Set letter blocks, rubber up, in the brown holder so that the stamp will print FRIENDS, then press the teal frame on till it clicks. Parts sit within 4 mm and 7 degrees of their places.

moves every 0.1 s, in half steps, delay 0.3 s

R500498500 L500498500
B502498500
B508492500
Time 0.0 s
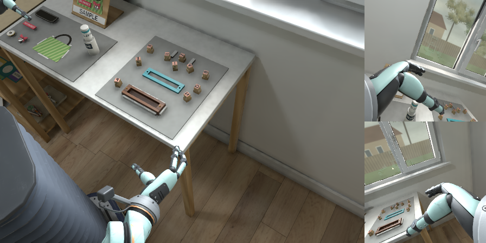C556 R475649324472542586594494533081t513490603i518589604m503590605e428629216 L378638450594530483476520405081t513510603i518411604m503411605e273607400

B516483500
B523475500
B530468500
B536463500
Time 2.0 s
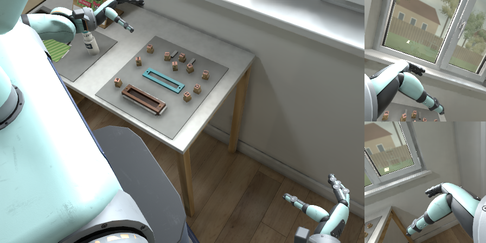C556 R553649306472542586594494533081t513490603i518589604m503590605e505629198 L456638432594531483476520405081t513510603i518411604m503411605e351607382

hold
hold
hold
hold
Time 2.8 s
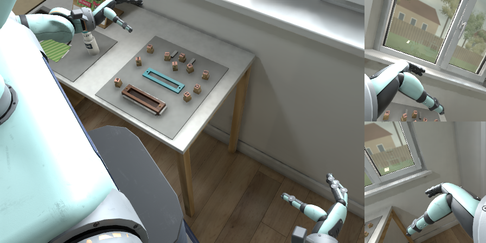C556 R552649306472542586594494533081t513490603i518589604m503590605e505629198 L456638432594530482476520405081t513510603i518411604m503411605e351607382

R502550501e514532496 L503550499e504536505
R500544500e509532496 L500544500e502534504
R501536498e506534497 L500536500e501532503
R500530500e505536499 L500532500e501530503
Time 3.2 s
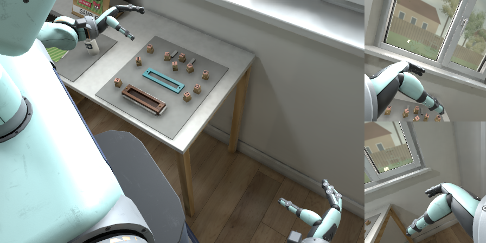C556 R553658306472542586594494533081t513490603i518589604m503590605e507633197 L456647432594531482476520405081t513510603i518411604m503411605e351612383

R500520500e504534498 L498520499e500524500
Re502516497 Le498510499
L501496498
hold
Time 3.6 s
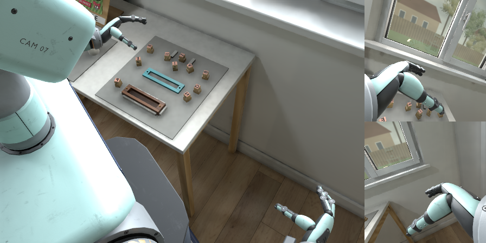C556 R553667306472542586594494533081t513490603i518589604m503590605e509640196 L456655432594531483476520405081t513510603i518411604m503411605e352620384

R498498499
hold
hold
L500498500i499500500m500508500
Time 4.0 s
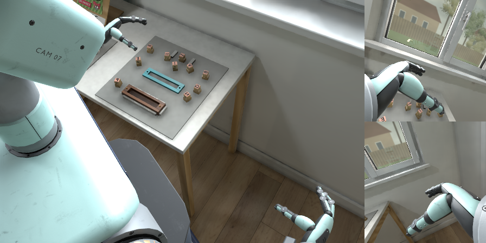C556 R553667306472542586594494533081t513490603i518589604m503590605e509642196 L456655432594530483476520405081t513510603i518411604m503411605e352621383

Li497500500m500529494
Li496500500m501547476
Li496500500m502543463
Lm502526466
hold
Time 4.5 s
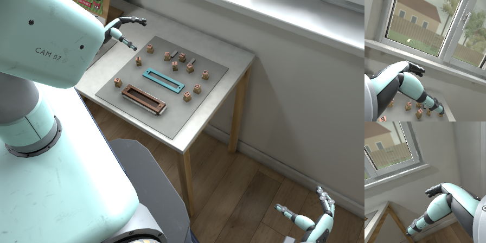C556 R553667306472542586594494533081t513490603i518589604m503590605e509642196 L456655432594530482476520405081t513510603i517411604m503420605e352621383

hold
Lm500501495
L500498500m500500496
L500506507501498503500
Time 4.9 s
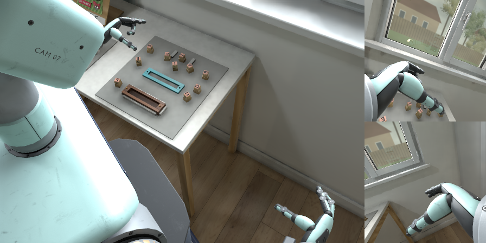C556 R553667306472542586594494533081t513490603i518589604m503590605e509642196 L456655432594530483476520405060t513510603i513412604m505463568e352621383

L498522522501494510500e508508510
L496542539501492522500e512512514
L495562553501492531500e523524520
L494578561500494539500e528530523
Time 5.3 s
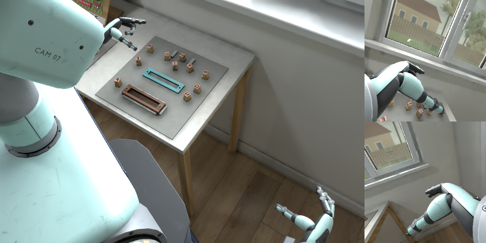C556 R553667306472542586594494533081t513490603i518589604m503590605e509642196 L456656433593531483476520405060t513511603i513412604m505464563e352622383

L494588561497498545500e537536528
L496592554494508545500e543540530
L505586538489522542500e551544532
L515572525489536535500
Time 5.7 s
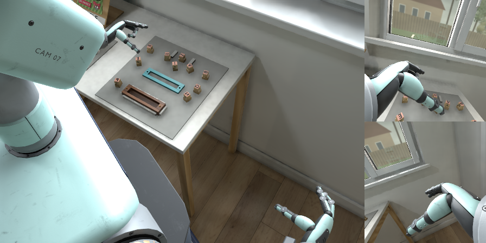C556 R553667306472542586594494533081t513490603i518589604m503590605e509643196 L455670444585550488477516404060t513511603i513412604m505464562e357625389

L533554515494554529500e574524555
L553528505504572525500e589512569
L560506505516582521500e600502570
L555490509524586519500e602494567
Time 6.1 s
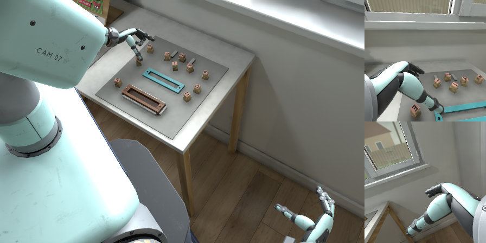C556 R553667306472542586594494533081t513490603i518589604m503590605e509643196 L456690452564572472459501409060t513511603i513412604m505464562e368635396

L547474511526584515500e600484559
L536464514524576510500e591476551
L526454515523568504500e578470541
L518454513520558502500e567470532
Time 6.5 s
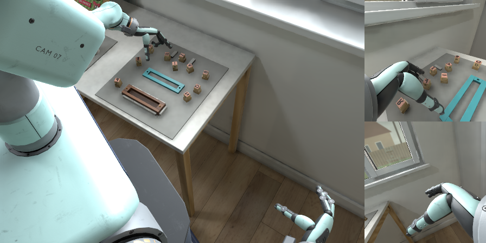C556 R553667306472542586594494533081t513490603i518589604m503590605e509643196 L467694454528583453415498447060t513511603i513412604m505464562e389637410

L512460512516546500500e553472524
L507468511512534500500
L503478506507520500500
L502488501503508499500
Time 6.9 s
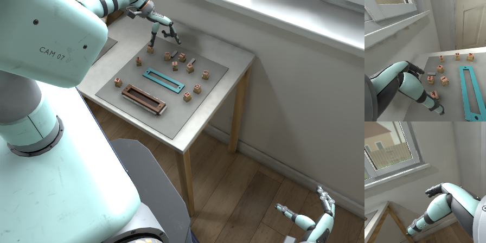C556 R553667306472542586594494533081t513490603i518589604m503590605e509643196 L472687457501592460400500496060t513511603i513412604m505464562e407631419

hold
hold
R499498497
hold
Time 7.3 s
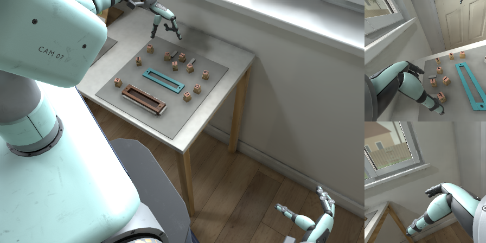C556 R553667306472542586594494533081t513490603i518589604m503590605e509643196 L473682459496594466401500514060t513511603i513412604m505464562e412628421

L499496497
L498494496
hold
L499496497
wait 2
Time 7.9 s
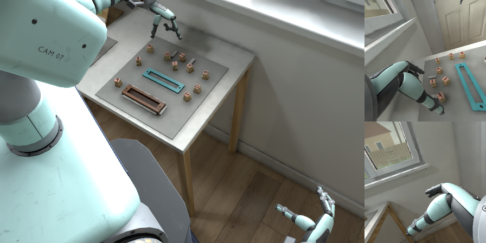C556 R553667306472542586594494533081t513490603i518589604m503590605e509642196 L473682459495594466401500514060t513511603i513412604m505464562e412628421

L497502501t500496501i500504501
L497510505t500490501i500510501
L498512508t500489501i500512501
L496512507t500487500i500509499
L497512505t500488500i500508499
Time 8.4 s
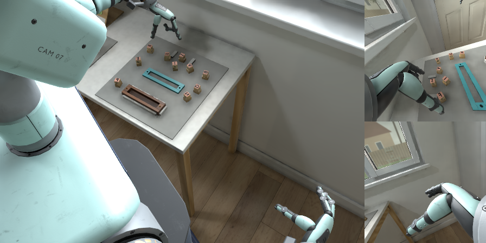C556 R553667306472542586594494533081t513490603i518589604m503590605e509642196 L473683459496594466401500514057t513509604i513415605m505464562e412628421

L498512503t500488500i500510500
L497514501t500487500i500513500
L498516499t500496500i500504500
L498516499t501482497i501517497m500500498
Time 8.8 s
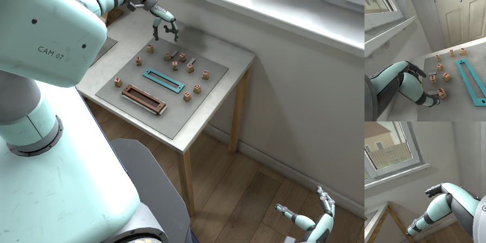C556 R553667306472542586594494533081t513490603i518589604m503590605e509642196 L473686461496594466401500513036t513494604i513428605m505464562e416629421

L498514499t499500500i500503500m501500500
Lt500498500m500500501
L498500499t500493499i500507499m500500501
Lt500500501i499498500
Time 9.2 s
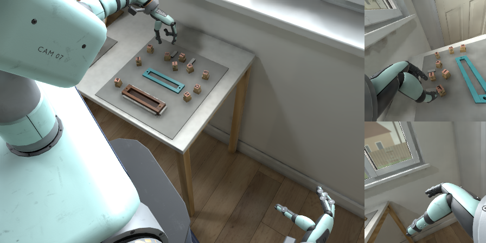C556 R553667306472542586594494533081t513490603i518589604m503590605e509642196 L472690462496594466401500513016t513481604i513441605m505464561e419630421

hold
L500498496t500504501
L499512490t500502500
L497528482
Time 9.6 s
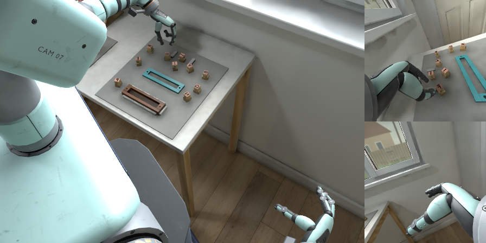C556 R553667306472542586594494533081t513490603i518589604m503590605e509642196 L472691462496594466401500514012t513478604i513444605m505464562e420630421

L496532479
L495530481
L497522485
L499512490
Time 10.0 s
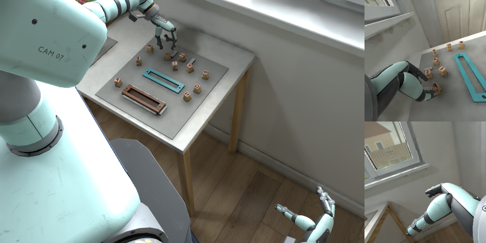C556 R553667306472542586594494533081t513490603i518589604m503590605e509642196 L472696459495594466401500514017t513481605i512440605m505464562e420632420

hold
hold
hold
Lt500494500i500505500
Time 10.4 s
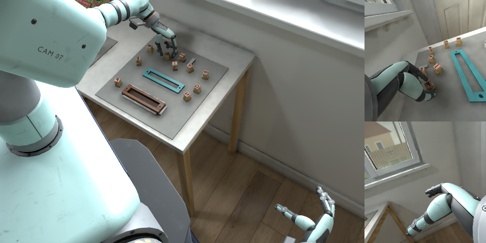C556 R553667306472542586594494533081t513490603i518589604m503590605e509642196 L472701457495594466401500514017t513481605i512440605m505464562e419635418

Lt500489500i501510500
Lt500491500i501511500
Lt500496499i500503499
Lt501492498i501507498m500500498
Lt501491497m500500497
L499486497
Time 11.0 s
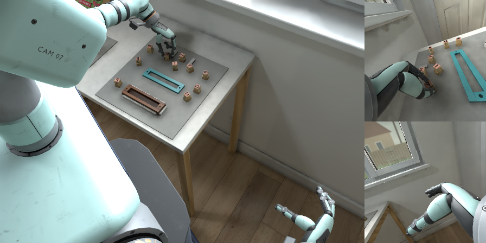C556 R553667306472542586594494533081t513490603i518589604m503590605e509642196 L472700457495594466401500514006t513474605i513447605m505464562e419635418

L499466497m500500497
L496450486502492501500i501507498m500500497
L492446463501478503500
L487458435497462505500m500500497
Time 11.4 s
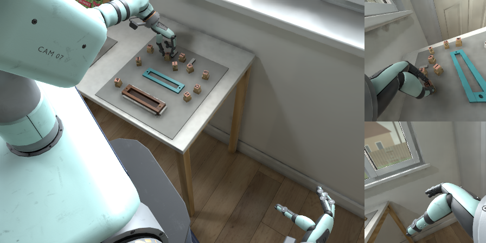C556 R553667306472542586594494533081t513490603i518589604m503590605e509642196 L472700457495594466401500514004t513472604i513447605m505464560e418635418

L485476415496448507500e379464477
L486490406494440506500
L486496406495436504500t500494499m500500498
L486498406494434503500
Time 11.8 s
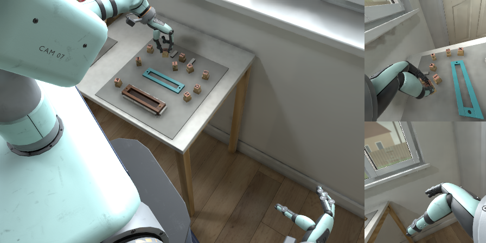C556 R553667306472542586594494533081t513490603i518589604m503590605e509642196 L471690450498594466400497497004t513472604i513447605m505463557e398632417

L486498401491436504500e446480473
L488496402492440502500m500499499e449532452
L489496412495446501500e458562438
L490496429496458500500e470562441
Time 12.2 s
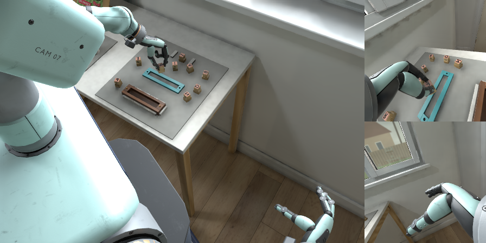C556 R553667306472542586594494533081t513490603i518589604m503590605e509642196 L468689430510593466413491452004t513472604i513447605m505463554e379619413

L492496447497472501500e482548452
L495498465497484501500
L497498485
hold
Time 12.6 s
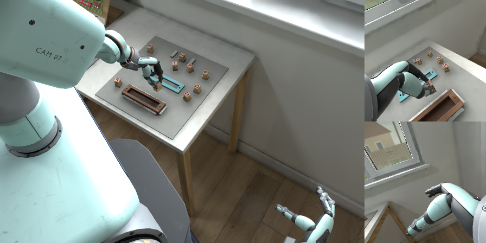C556 R553667306472542586594494533081t513490603i518589604m503590605e509642196 L466689411522592467438487423005t513472605i513447605m505463553e369629401

L500498500
hold
L495502492499500502500
L489508480495498504500
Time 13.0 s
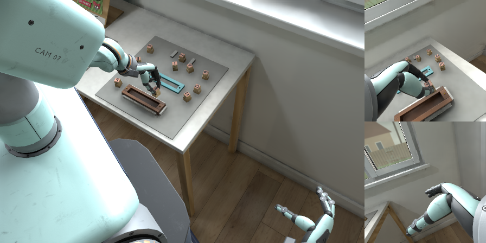C556 R553667306472542586594494533081t513490603i518589604m503590605e509642196 L465689406524592468444486419005t513472605i513447605m505463553e368633397

L488514477494496503500
L492520482496498502500
L497520489
L500516496
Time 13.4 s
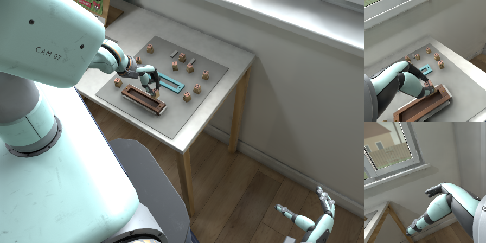C556 R553667306472542586594494533081t513490603i518589604m503590605e509642196 L464690404523592467444484418005t513472605i513447605m505463553e367634396

L504510500
L508504502
L506502501508500495500
L499504495517500487500
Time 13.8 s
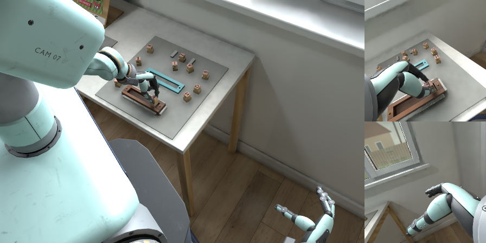C556 R553667306472542586594494533081t513490603i518589604m503590605e509642196 L463695401522591465445482418005t513472605i513447605m505463553e367636393

L494506490520498486500
L493510491518498490500t501492497m500500499
L496512495511500493500
L498508496
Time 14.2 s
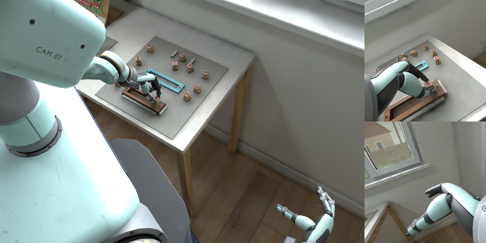C556 R553667306472542586594494533081t513490603i518589604m503590605e509642196 L464696402526592471445489417005t513473605i513448605m505462553e367640389

L498504499
hold
hold
Lt500495499i500505499
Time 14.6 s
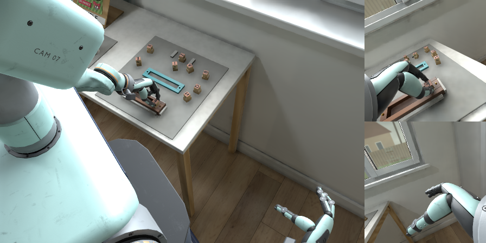C556 R553667306472542586594494533081t513490603i518589604m503590605e509642196 L464699400531593479445500417004t513472604i513448605m505463552e364643382

Lt500498500i500502500
Lt500501500i500499500
Lt500501500i500499500
Lt500502500i500498500
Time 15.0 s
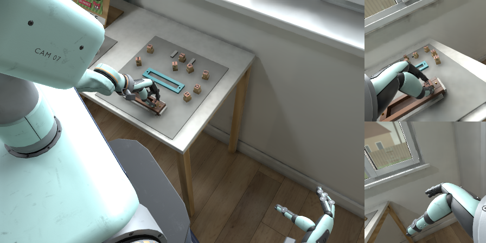C556 R553667306472542586594494533081t513490603i518589604m503590605e509642196 L464699400531593479445500417005t513473604i513448605m505463552e364643382

Lt500502500i500497500
Lt500506500i500494500m500500502
Lt500506500i500495500m500501505
Lm500502506
Lt500503500m500501506
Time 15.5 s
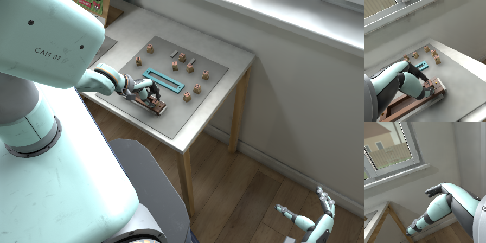C556 R553667306472542586594494533081t513490603i518589604m503590605e509642196 L464699401531593479445500417008t513475604i513445605m505463552e364643382

L500494500m500500505
L498478508501496498500m500499504
L493466519499488497500
L486472543495470492500
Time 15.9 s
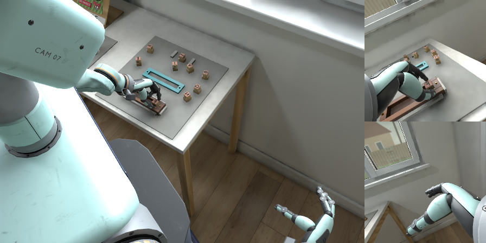C556 R553667306472542586594494533081t513490603i518589604m503590605e509642196 L464699401531593479445500417015t513480604i513440605m505464558e364643382

L482484566493450484500m500500501
L478492577493436480500
L478498577497426477500e531568416
L480500574501420475500e556580405
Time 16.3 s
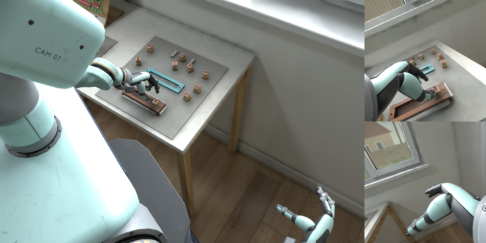C556 R553667306472542586594494533081t513490603i518589604m503590605e509642196 L462694406536591481454500411017t513481604i513440605m505463562e363643380

L482500570504418474500e583582403
L483500569507418476500e604574410
L484504567510418478500e604558445
L484504567514418480500e591542491
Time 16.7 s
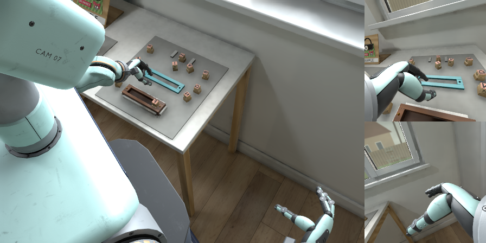C556 R553667306472542586594494533081t513490603i518589604m503590605e509643196 L459693423556583503506499400017t513481604i513440605m505464562e369656364

L486502571519420483500e592534513
L487502574520426486500e605530515
L489504570519436488500e607522519
L494512554514454492500e585512522
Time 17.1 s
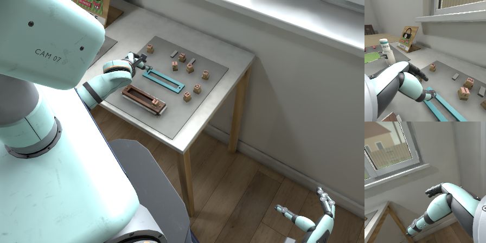C556 R553667306472542586594494533081t513490603i518589604m503590605e509642196 L455693440556571543561499421017t513481604i513440605m505464562e389668353

L496516535509470496500e558504520
L497510517505484499500e530502513
L497502505502494501500
hold
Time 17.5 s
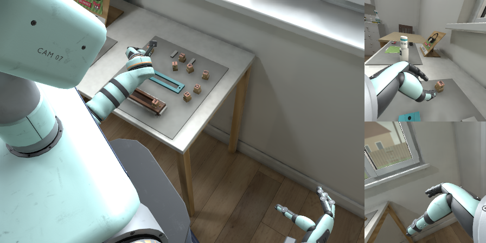C556 R553667306472542586594494533081t513490603i518589604m503590605e509642196 L452695455536559572590499456017t513481604i513440605m505464562e409673357

L500498500
L501500503
L504506516
L510512531
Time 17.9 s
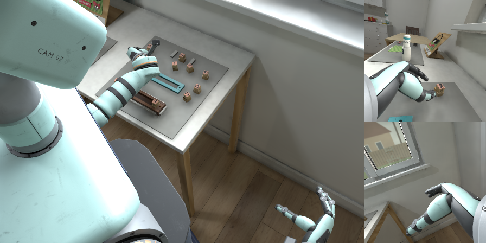C556 R553667306472542586594494533081t513490603i518589604m503590605e509642196 L451696458530558576593500463017t513481604i513440605m505464562e413673359

L510516534
L510514531
L507510523
L504504514
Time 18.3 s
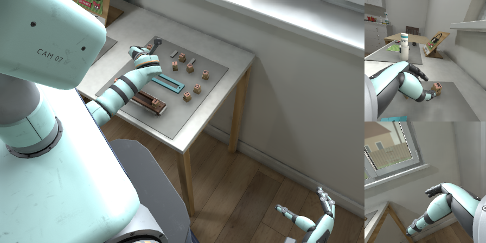C556 R553667306472542586594494533081t513490603i518589604m503590605e509642196 L453698461530557576593500463017t513481604i513440605m505464562e415673362

L500500507
hold
hold
Lt500497500i500503500
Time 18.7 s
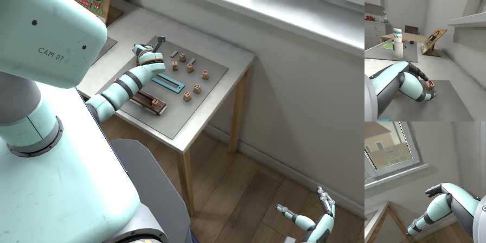C556 R553667306472542586594494533081t513490603i518589604m503590605e509642196 L455701467530558576593500463017t513481604i513440605m505464562e417672367

Lt500492500i500508500
Lt500495500i500506500
Lt500495499i500505499m500500499
Lt500499500i500502500m500499500
L497496498t500497500i500504500m500499500
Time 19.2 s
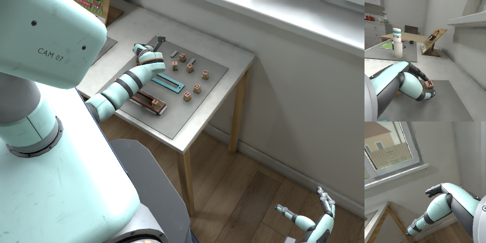C556 R553667306472542586594494533081t513490603i518589604m503590605e509642196 L455701467530558576593500463011t513477604i513444606m505464562e417672368

Lm500500501
Lt500496500i500504500
Lt500497499i500503499m500501500
L500498500t500493498i501507498m500500497
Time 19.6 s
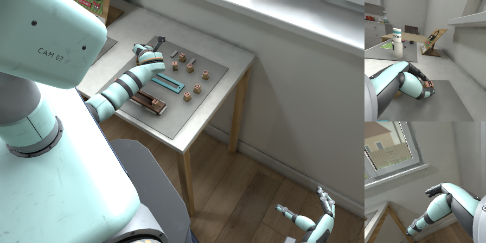C556 R553667306472542586594494533081t513490603i518589604m503590605e509642196 L454701467530558576593500463007t513475604i513448606m505463562e417672368

L500494500t501492498i502508497
L498472499t501491497i502509497m500500497
L497452494501504498500t501491498m500500497
L498448471499522497500e449502480
L499452446499544497500m500500497e403496468
